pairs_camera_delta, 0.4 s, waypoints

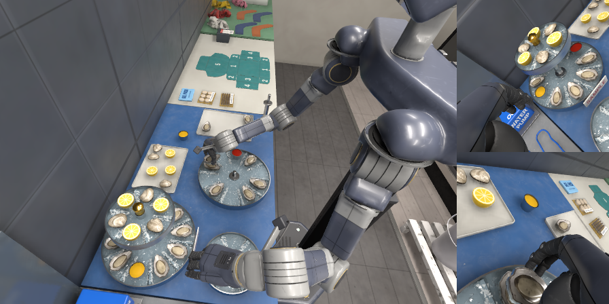R -80 26 1085, -7 68 73, -40 -69 60, 43, tips 15 17 124, 24 75 125, 7 75 125, -10 42 56, -22 41 51. L -21 278 570, -7 68 73, 90 36 -25, 96, tips 15 12 123, 21 -106 124, 4 -106 125, -13 -107 122, -28 -104 102. Base. Camera 910, 6 -68 -73

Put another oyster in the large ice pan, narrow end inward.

R: position x=-7 y=+51 z=-38 rotation rx=-1.3 ry=+8.0 rz=+8.7 grip=-15 thumb thumb_x=+0 thumb_y=+12 thumb_z=-2 index index_x=-2 index_y=-7 index_z=-1 middle middle_x=+0 middle_y=-6 middle_z=-1 ring ring_x=+0 ring_y=+0 ring_z=+0 little little_x=+1 little_y=+0 little_z=+0 | L: position x=+0 y=+1 z=+0 | base forward=+0 left=+0 turn_left=+0.0
